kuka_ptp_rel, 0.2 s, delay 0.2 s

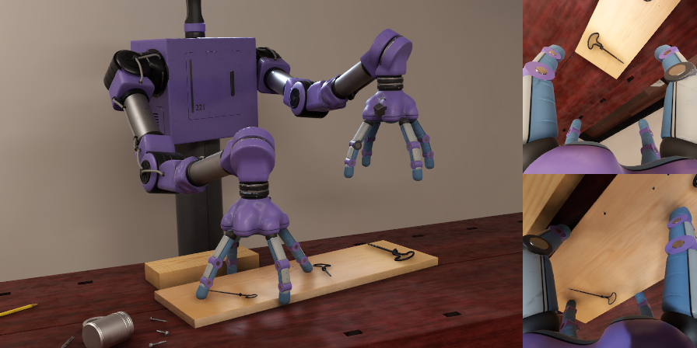R joints 45 13 62 62 -137 55, 704 -394 24, 0 0 -100, 99 -17 0, 178, tips 0 -100 180, 129 -1 171, -1 98 180, -128 0 171. L joints 70 -21 42 54 -150 148, 739 8 213, 0 0 -100, -36 -93 0, 195, tips 0 110 179, 110 0 179, 0 -110 179, -110 0 179. Camera 1701 -1287 490, -73 67 -18, 68 73 -3

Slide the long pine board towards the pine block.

R: PTP_REL {A1 0.32, A2 0.05, A3 0.52, A4 1.12, A5 -1.53, A6 1.17}
R: GRIP(195.4)
R: SET_thumb({thumb_x 0.0, thumb_y -7.0, thumb_z -0.3})
R: SET_index({index_x 9.4, index_y 0.5, index_z -7.0})
R: SET_middle({middle_x 0.8, middle_y 9.1, middle_z -0.2})
R: SET_ring({ring_x -6.6, ring_y 1.1, ring_z -4.5})
L: PTP_REL {A1 -0.07, A2 -0.01, A3 0.14, A4 0.10, A5 -0.15, A6 0.10}
